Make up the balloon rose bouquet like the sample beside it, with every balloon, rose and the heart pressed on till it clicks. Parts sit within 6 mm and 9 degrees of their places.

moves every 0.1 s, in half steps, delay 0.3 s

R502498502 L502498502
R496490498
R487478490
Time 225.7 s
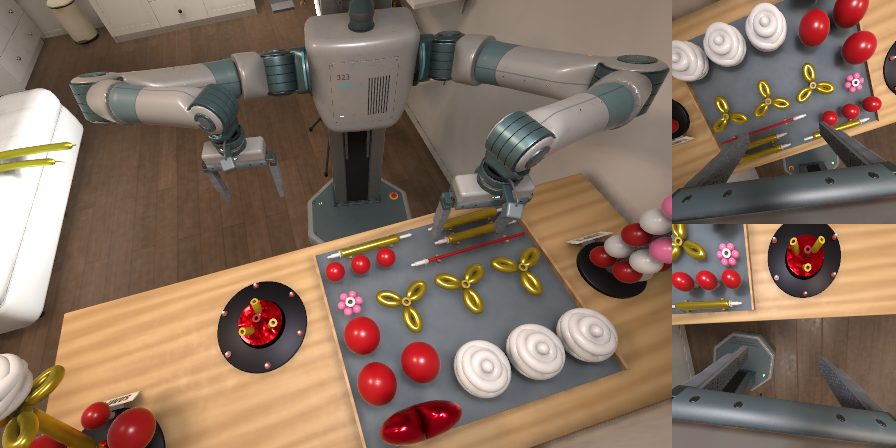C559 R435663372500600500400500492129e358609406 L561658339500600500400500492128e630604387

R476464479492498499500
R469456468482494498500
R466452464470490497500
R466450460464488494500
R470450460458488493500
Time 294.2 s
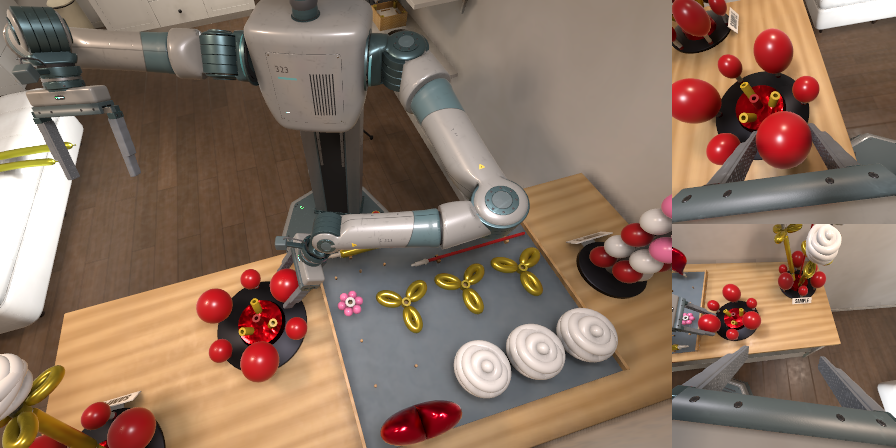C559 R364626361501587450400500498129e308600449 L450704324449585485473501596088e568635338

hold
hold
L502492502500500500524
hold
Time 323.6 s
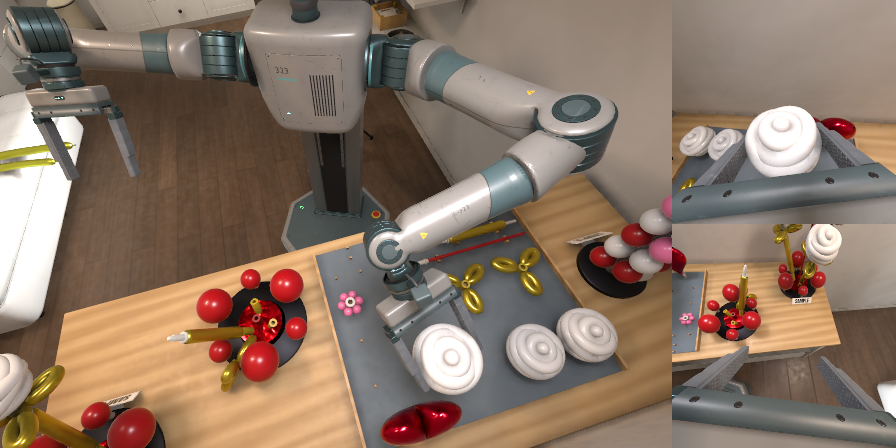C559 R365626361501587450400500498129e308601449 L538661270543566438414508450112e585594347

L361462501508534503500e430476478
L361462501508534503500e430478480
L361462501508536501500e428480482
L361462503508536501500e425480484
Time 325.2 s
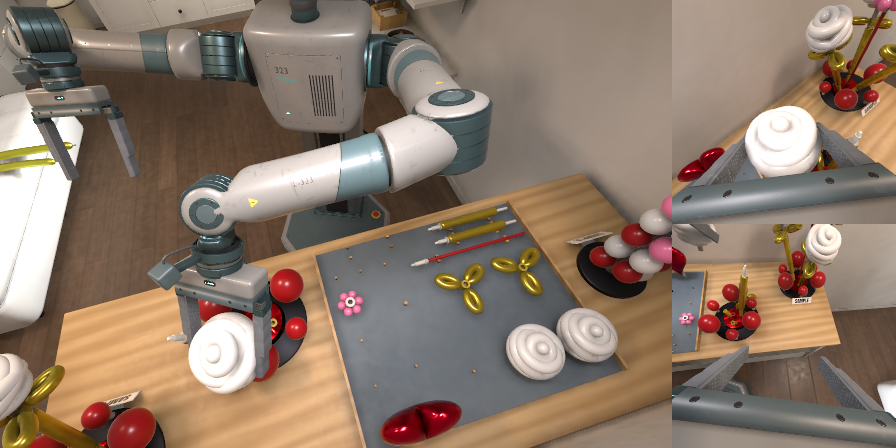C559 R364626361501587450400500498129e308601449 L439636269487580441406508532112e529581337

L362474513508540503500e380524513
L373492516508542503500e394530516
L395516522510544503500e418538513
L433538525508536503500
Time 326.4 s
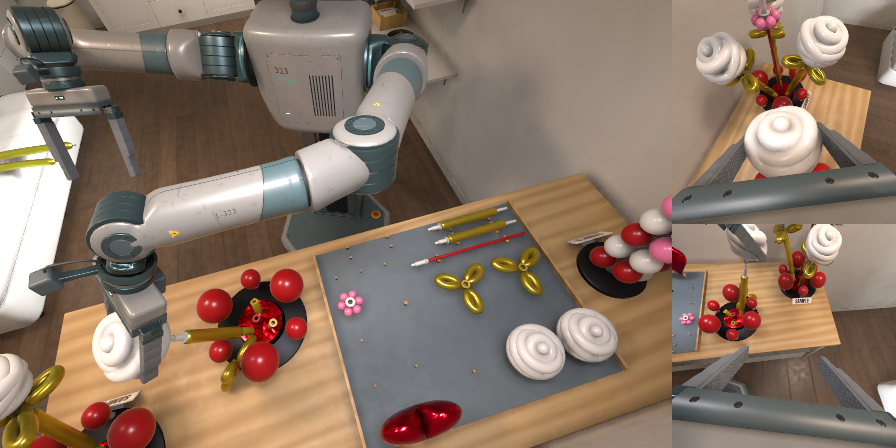C559 R365626361501587450400500498129e308600448 L402639275463584461429501570114e503591338

hold
L508498501
hold
hold
hold
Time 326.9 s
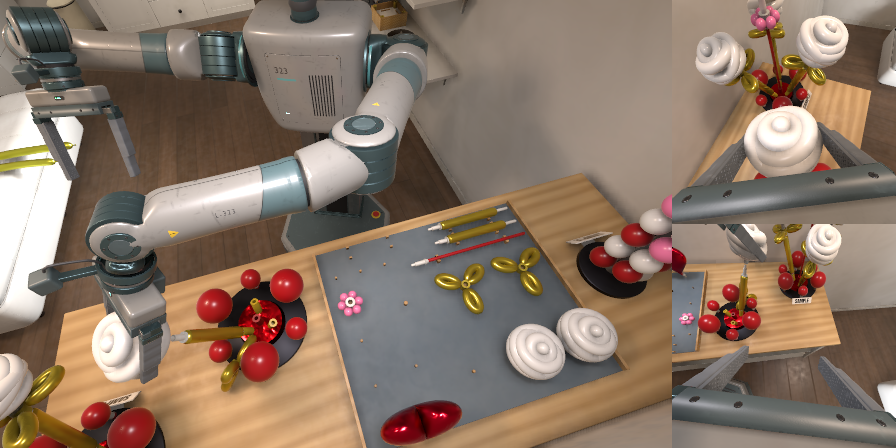C559 R364626361501587450400500498129e308601448 L402639275463584461429501570115e504591338

L504502504500500500504
L506506505
L505512507
L508512505
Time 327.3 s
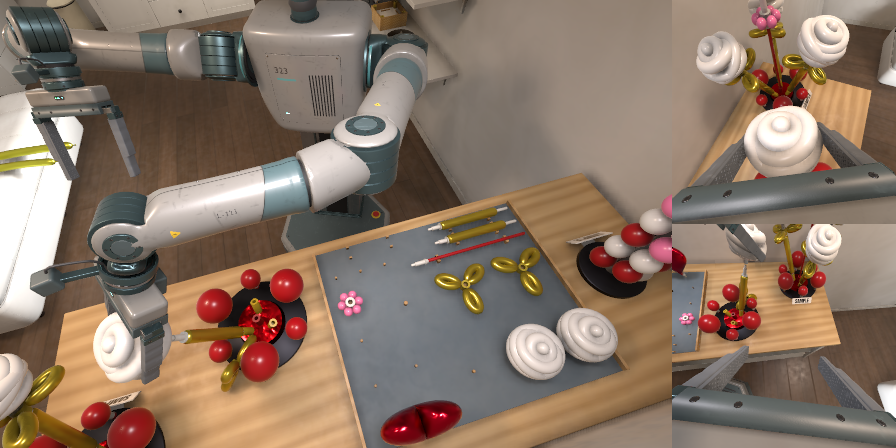C559 R364626361501587450400500498129e308601448 L402639275463584461429501570115e504591338

L507516507
L509518507
L511524511
L511526511
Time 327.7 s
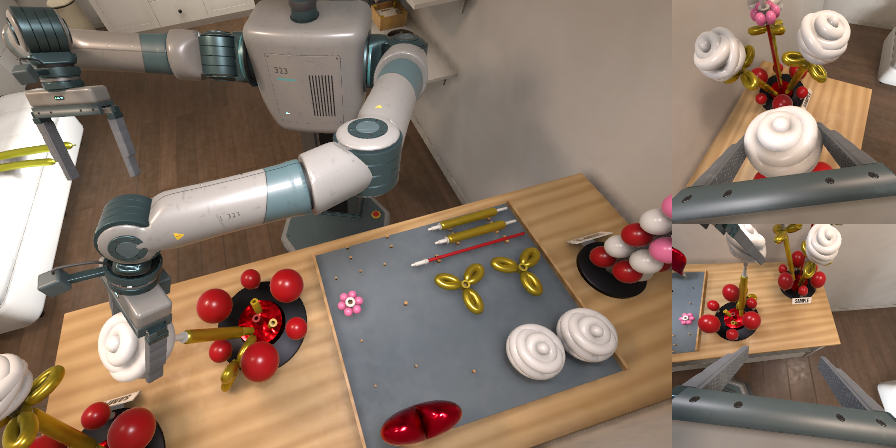C559 R364626361501587450400500498129e308601448 L403641275463584461429501570115e505592337

L509520509
hold
hold
L506518503
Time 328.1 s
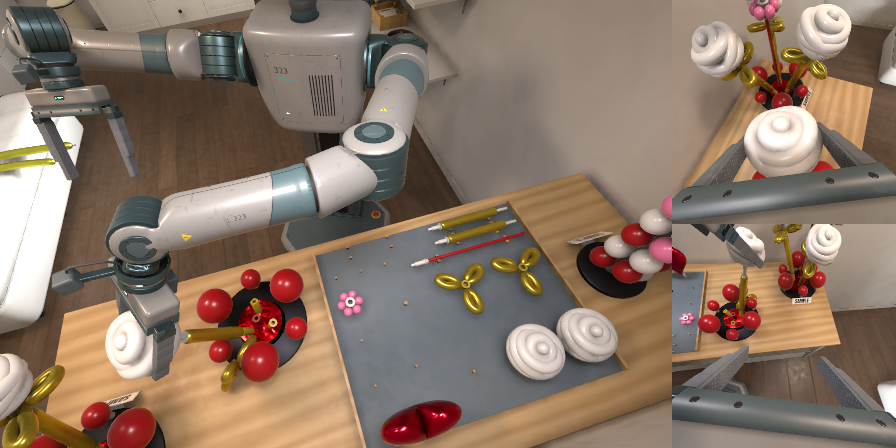C559 R364625361501587450400500498129e308601448 L404643276462584460429501570115e507594336

L502506500
L498494498
L498490498
hold
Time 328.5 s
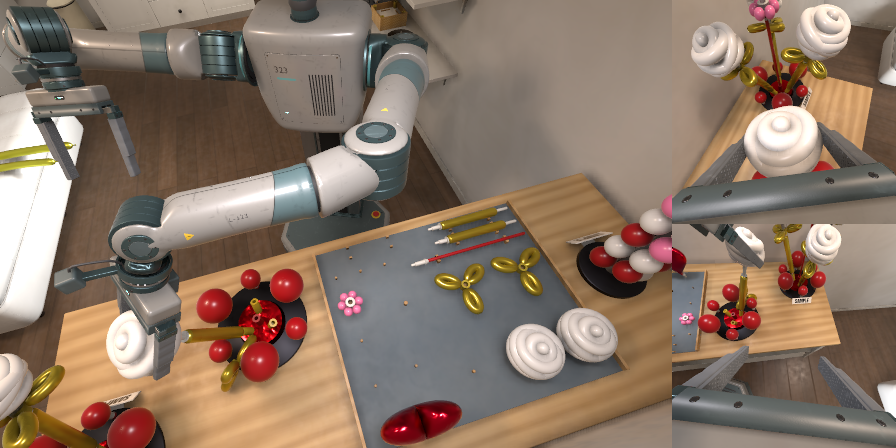C559 R364626361501587450400500498129e308601448 L404643276462584460429501570115e508594336

hold
hold
hold
hold
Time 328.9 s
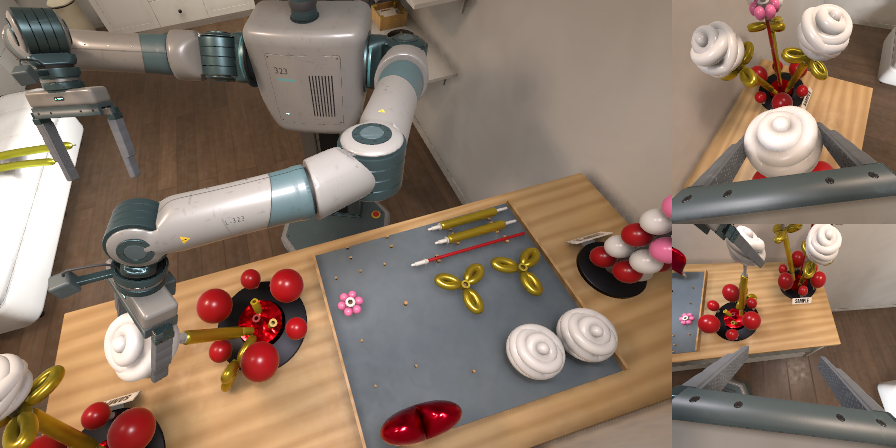C559 R364626360501587450400500498129e308601448 L403643275463584461428501570115e506594337

hold
L502500502
hold
hold
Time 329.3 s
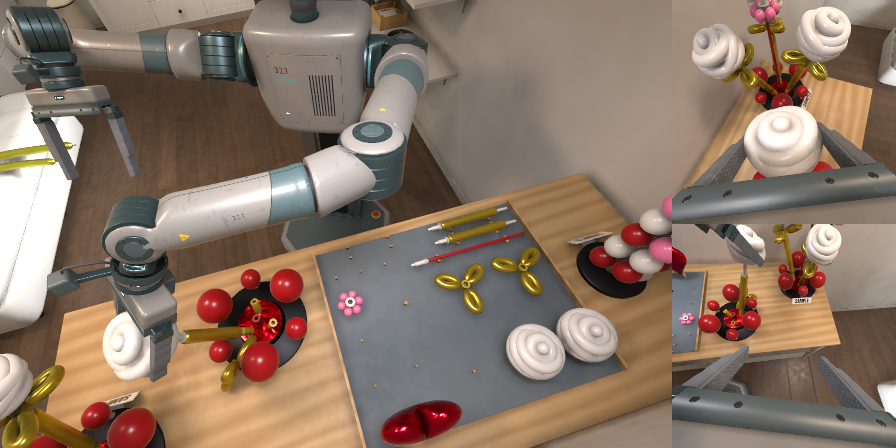C559 R364626361501587450400500498129e308601448 L403642276463584461429501570115e507593337

hold
L506502505
L505508507
L507508507
L506506505500500502513
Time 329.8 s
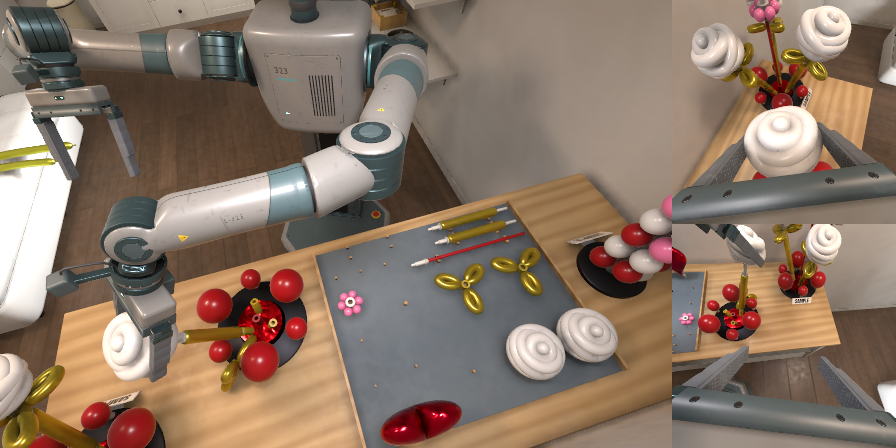C559 R364626361501587450400500498129e308601448 L403643276463584461429501570115e506594337

hold
hold
hold
L504494504
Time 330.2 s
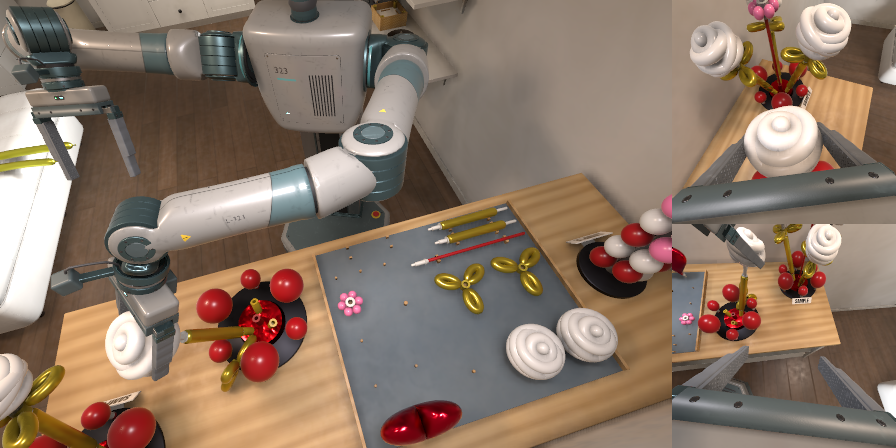C559 R364626361501587450400500498129e308601448 L403644276463584461429501570115e507594336

L511480511
L522460523500502498500e518470504
L542432541503504494500
L560414557508506487500
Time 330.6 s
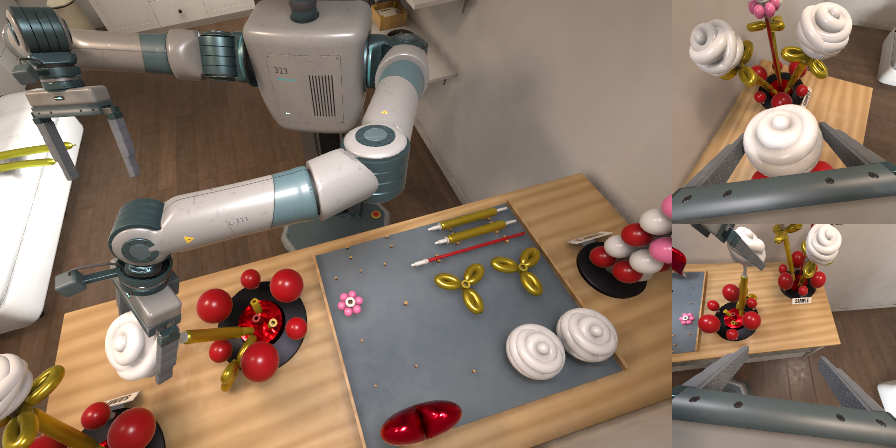C559 R364626361501587450400500498129e308601448 L404644276462584461429501570128e508594336

L583416572512508481500
L595432583515510477500
L611462587515510475500e570454508
L617490590515510475500e578468505
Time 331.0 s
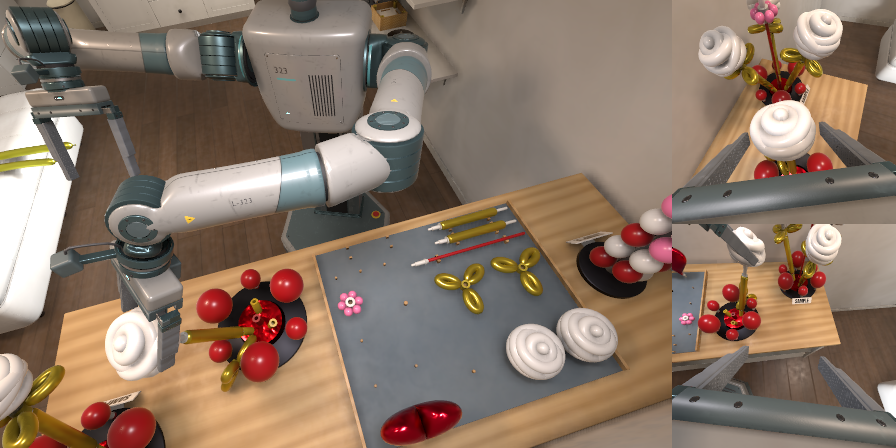C559 R364626361501587450400500498129e308600449 L409635281464585462430502571128e513587337

L621518588515510477500e584484501
L621538586515510477460e585498499
L620554582514508479460
L618562580512508479460
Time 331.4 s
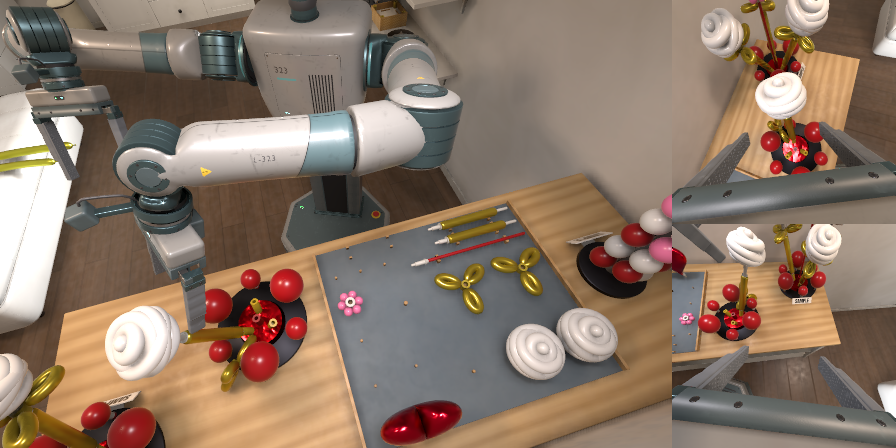C559 R364626361501587450400500498129e308601449 L428628297475593472435506576128e528578338

L616566577512508479460
L616566577512508479460
L616566577514508481478
L616566577514508481500e574522506
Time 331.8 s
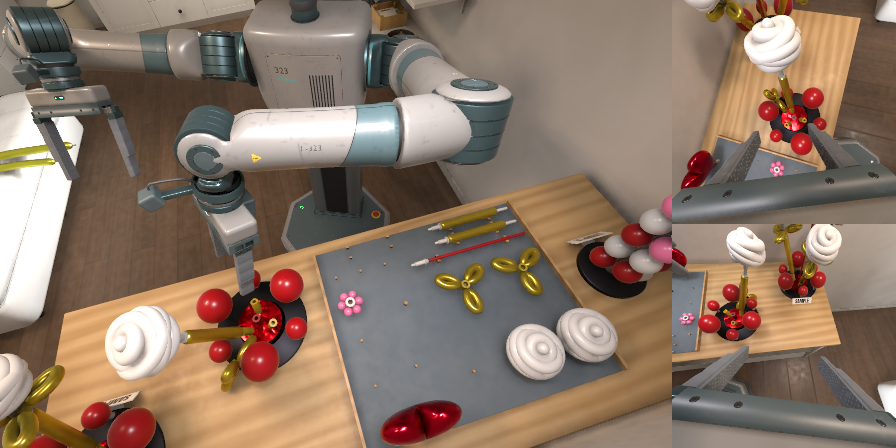C559 R364626361501587450400500498129e308601449 L447636310484596479439508579067e544579338

L616566575514508481500
L616566575512508479500
L619566574512508479500
L621568570512508479500
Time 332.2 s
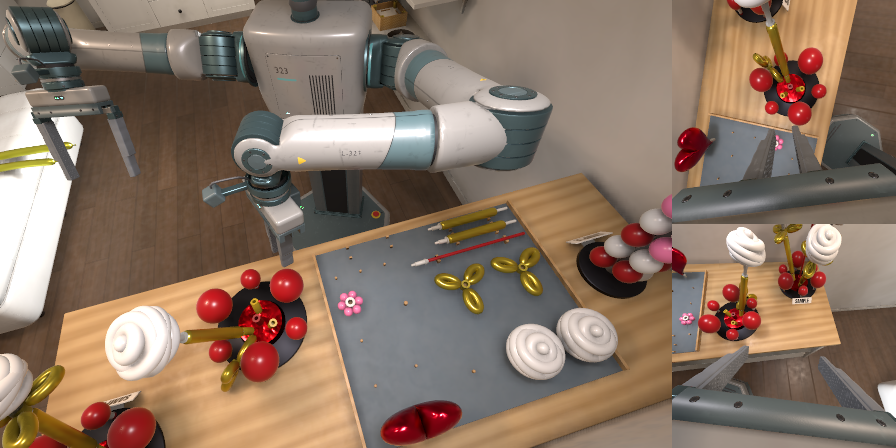C559 R364626361501587450400500498129e308601449 L466647323494599486444508582030e557583339

L622566564512508481500
L624566558512508481500e572534518
L627564552512508481500e574534522
L627564548512508479500e574534524
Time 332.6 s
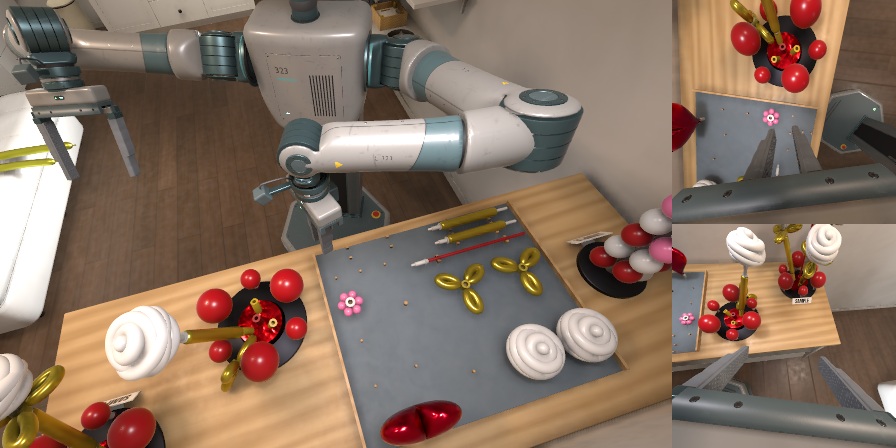C559 R364626361501587450400500498129e308601449 L483657333504600492448509585030e566587341

L628564542512508479500e575538529
L631564539512508479500
L631564533512508481500
L634562529512508481500
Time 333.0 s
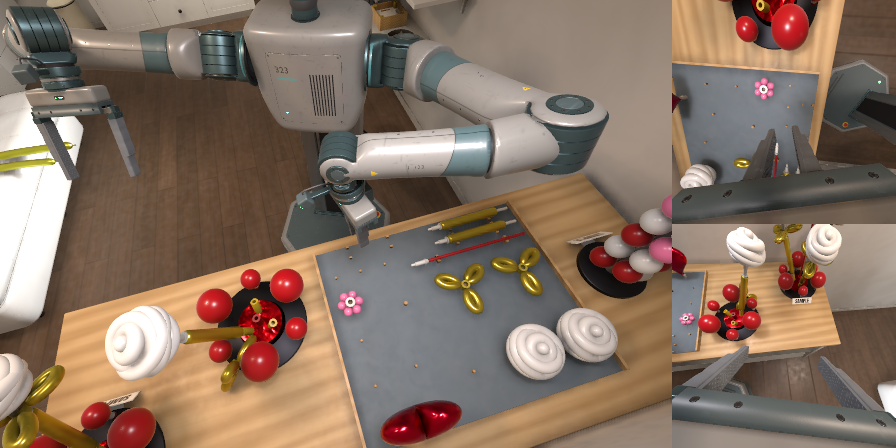C559 R365626361501587450400500498129e308601449 L507670343515599499454508588030e583594346

L634562525510508481500
L634562525510508481500
L632562523510508481500e569540552
L632560523512508481500e568536556
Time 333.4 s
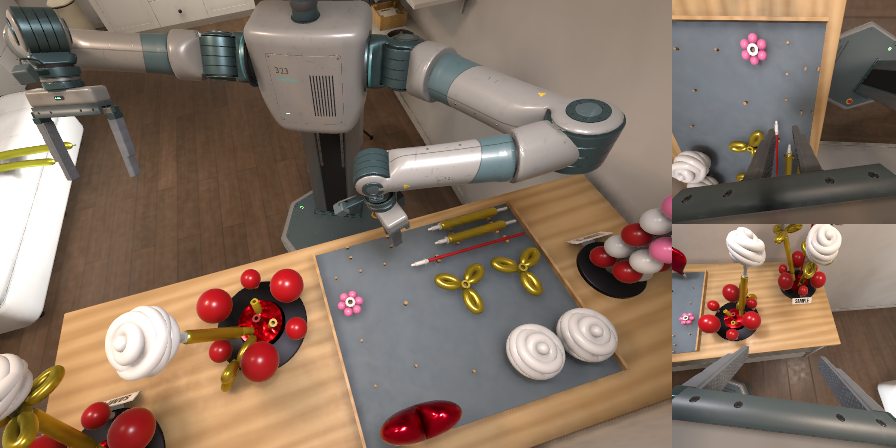C559 R364626361501587450400500498129e308601449 L526680348525597504459507591030e593600351

L632560523510508481500e562532557
L632560523510508481500
L632562523510508481500
L632560523510508481500
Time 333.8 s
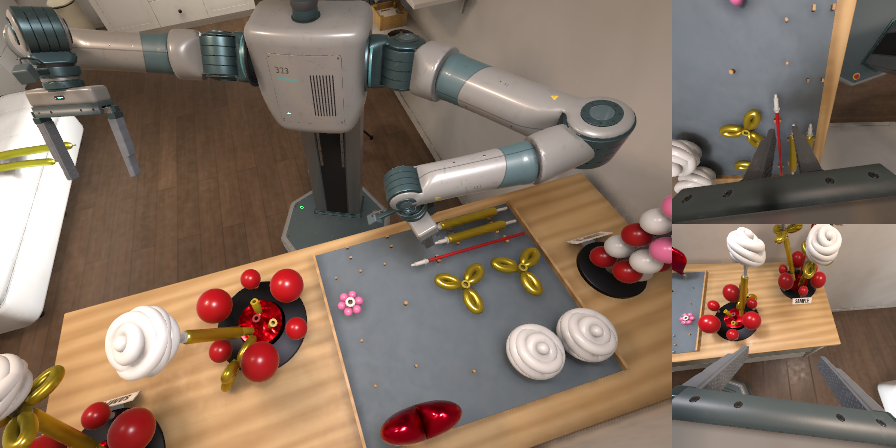C559 R365625361501587450400500498129e308601449 L551692352536593509464505593030e609609363

L632560523510508481500
L626556522508508481500
L607548518508508485500
L579536513505506489500
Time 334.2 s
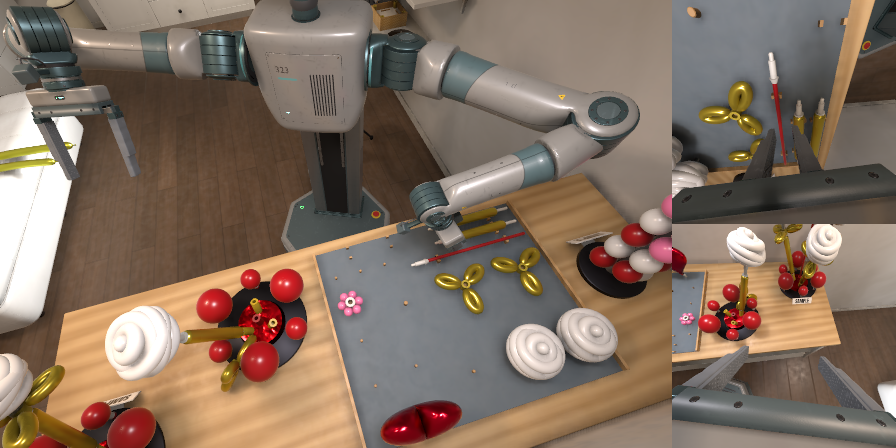C559 R365626361501587450400500498129e308601449 L571701356545588513468502595030e617614372

L547520509503504492500
hold
hold
hold
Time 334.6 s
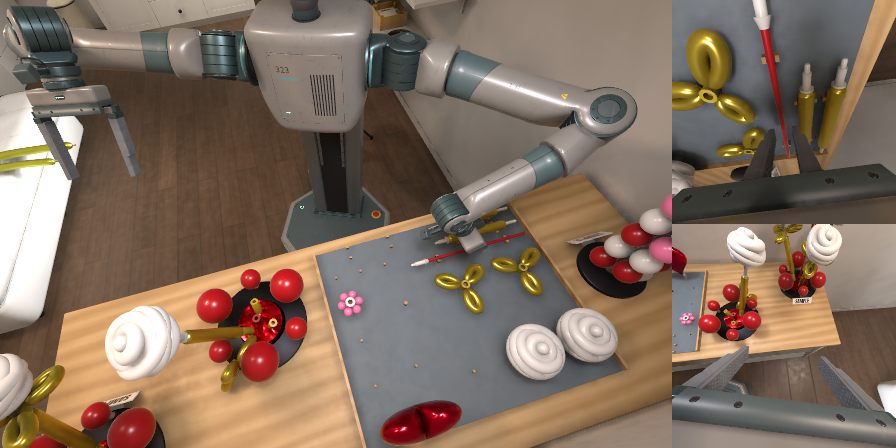C559 R365625361501587450400500498129e308601449 L590710359554583515473500596030e624619381

hold
hold
hold
L498498500
L496498500
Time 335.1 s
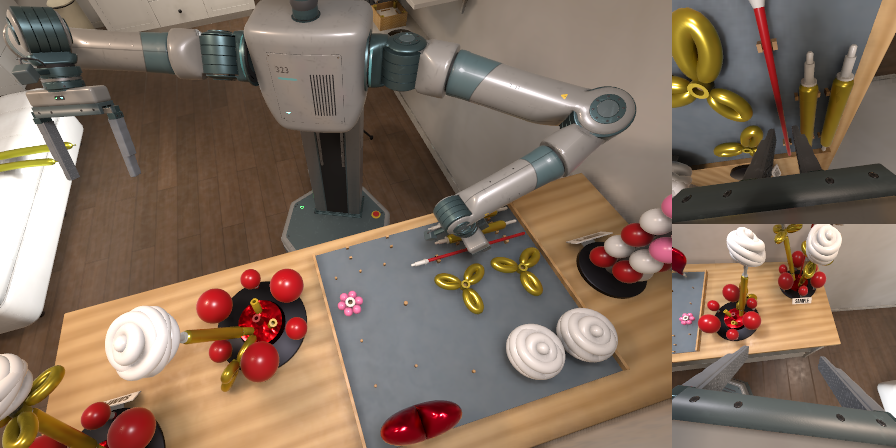C559 R365625361501587450400500498129e308601449 L593711359556582515473500596030e624619382

hold
hold
hold
L502512504
L502524504e491502487
